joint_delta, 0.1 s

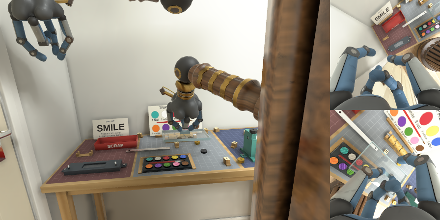R joints 49 -19 -73 112 -34 -80 119, 543 -3 134, 48 -10 -87, -20 -98 0, 24, tips 0 -12 179, 60 0 179, 0 32 181, 26 0 113. L joints -34 74 86 136 -58 -108 -4, 541 435 448, 39 0 -92, 0 -100 0, 30, tips 0 22 179, 50 0 179, 0 -27 179, 26 0 114. Torso joints 536. Camera -128 247 402, 94 -25 -25, -27 -96 -6

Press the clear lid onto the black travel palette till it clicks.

R496516433457476490587485t500508495i500500500m500489495r500500500 L500500501500501500500499t500500501i500500500m500500500r500500500
